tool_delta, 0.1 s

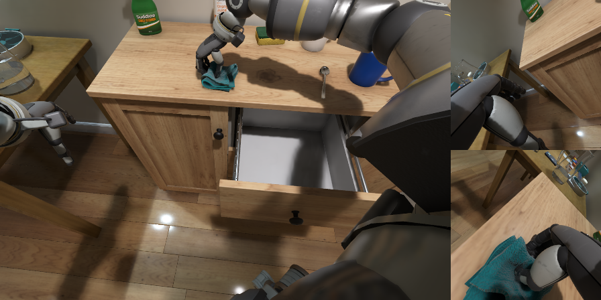R -36 368 501, 14 99 -1, -98 14 12, 12, tips 13 30 102, 18 54 105, 3 55 104, -11 52 102, -24 53 92. L -302 316 235, -1 100 4, 37 4 -93, 81, tips 13 10 103, 18 -89 104, 3 -89 105, -11 -90 102, -24 -88 86. Camera 1186, 0 83 55, 100 0 0

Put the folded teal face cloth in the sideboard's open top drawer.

R500497495500500500488t500507498i500494498m500498499r500499500l500499500 L500500500
